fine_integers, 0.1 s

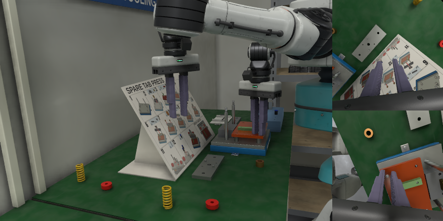R 261 73 76, 0 1 -100, 100 -3 0, 15. L 361 340 178, 0 0 -100, 25 97 0, 26. Base. Camera -244 907 370, 74 -64 -22, -66 -75 -6
26095,7274,7617,-22532,-21830,-108,1491,36090,34031,17778,4026,31148,-23,2568,0,0,0

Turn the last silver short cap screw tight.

26100,7275,7617,-16690,-26547,-89,1491,36089,34027,17778,4026,31147,-23,2568,-1,-7,-1
